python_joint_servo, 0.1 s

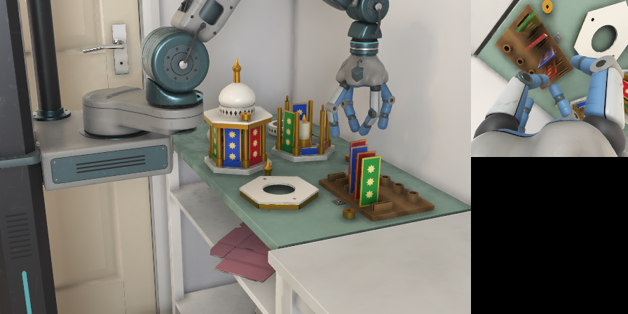R joints 56 -55 29 95 1 57 -97, 567 -148 916, -1 0 -100, -10 99 0, 8, tips 0 -14 158, 64 0 158, 0 13 158, -64 0 157. Torso joints 583. Base. Camera -173 -1286 1304, 34 88 -33, 93 -37 -1
arm.servo_j([0.985, -0.967, 0.506, 1.655, 0.009, 0.986, -1.696])
arm.gripper.move(0.008)
arm.move_thumb(0.000, -0.014, 0.158)
arm.move_index(0.064, 0.000, 0.158)
arm.move_middle(0.000, 0.013, 0.158)
arm.move_ring(-0.064, 0.000, 0.157)
torso.move(0.583)
base.move(0.000, 0.000, 0.000)

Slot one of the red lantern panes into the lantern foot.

arm.servo_j([0.986, -0.970, 0.507, 1.659, 0.011, 0.980, -1.696])
arm.move_thumb(0.000, -0.013, 0.158)
arm.move_middle(0.000, 0.014, 0.158)
arm.move_ring(-0.063, 0.000, 0.157)
